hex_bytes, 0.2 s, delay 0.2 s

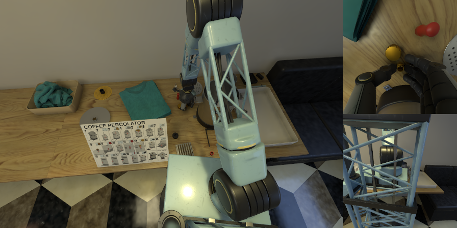R 109 902 596, 6 100 0, 51 -3 86, 17, tips 0 -20 174, 30 20 177, 0 21 177, -30 21 177. Base. Camera 925, 0 86 51, 100 0 0

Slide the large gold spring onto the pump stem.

7FE812734800800800E848008008008008008008007F37F7800800800800800800
